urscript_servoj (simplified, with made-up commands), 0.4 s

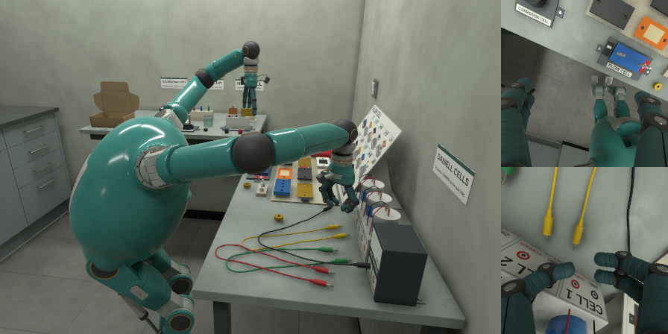R joints 131 82 -99 85 -71 85 99, 572 -346 58, 5 2 -100, -33 94 0, 21, tips 0 -20 129, 12 19 131, -12 19 130. L joints 145 81 -78 97 -58 114 -35, 438 249 242, -1 0 -100, 0 -100 0, 126, tips 0 75 145, 12 -74 147, -12 -74 147. Torso joints 379. Base. Camera 123 -1148 535, 21 91 -37, 98 -22 0
right: servoj([2.2898, 1.4250, -1.7317, 1.4845, -1.2360, 1.4782, 1.7286])
right: rq_move(212)
right: set_thumb([0.000, -0.020, 0.129])
right: set_index([0.012, 0.019, 0.131])
right: set_middle([-0.012, 0.019, 0.130])
left: servoj([2.5340, 1.4081, -1.3583, 1.6984, -1.0090, 1.9826, -0.6076])
left: rq_move(0)
left: set_thumb([0.000, 0.075, 0.145])
left: set_index([0.012, -0.074, 0.147])
left: set_middle([-0.012, -0.074, 0.147])
set_torso([0.379])
set_base([0.000, 0.000, 0.0000])

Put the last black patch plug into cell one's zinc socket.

right: servoj([2.2994, 1.2412, -1.7198, 1.4369, -1.2093, 1.4556, 1.6669])
right: rq_move(213)
right: set_thumb([0.000, -0.020, 0.130])
right: set_index([0.012, 0.019, 0.130])
right: set_middle([-0.012, 0.019, 0.131])
left: servoj([2.5334, 1.4082, -1.3585, 1.6994, -1.0087, 1.9814, -0.6070])
set_base([0.000, 0.000, 0.0001])
